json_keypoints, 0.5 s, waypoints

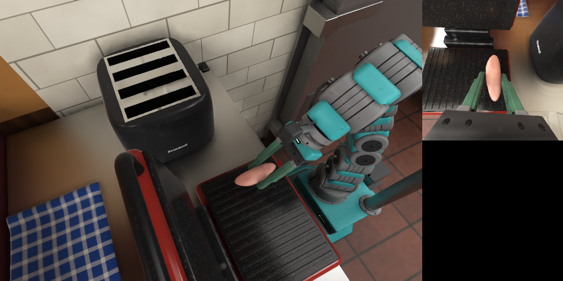R 498 -10 1023, 62 -4 -79, -7 -100 -1, 37. Camera 666 140 1528, -19 -47 -86, -91 41 -3
{"arm": {"points": [423.6, -5.9, 1117.3, 499.5, 18.3, 1023.1, 495.6, -39.0, 1022.7]}}

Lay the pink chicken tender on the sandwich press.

{"arm": {"points": [436.3, 72.0, 1100.1, 507.7, 97.4, 1003.1, 505.7, 42.2, 1002.8]}}
